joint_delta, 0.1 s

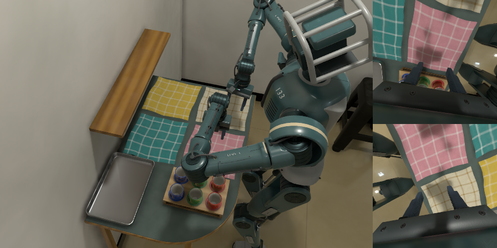R joints 104 57 -136 144 62 -54 10, 263 -179 922, 6 18 -98, 99 -15 3, 60. L joints 72 21 -91 117 71 -91 8, 318 20 933, 0 0 -100, -100 -2 0, 58. Torso joints 460. Base. Camera 239 876 2064, 14 -61 -78, -97 -26 2

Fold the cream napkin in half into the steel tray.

R489590529493546434351500 L492427496470493490542500 B500500500
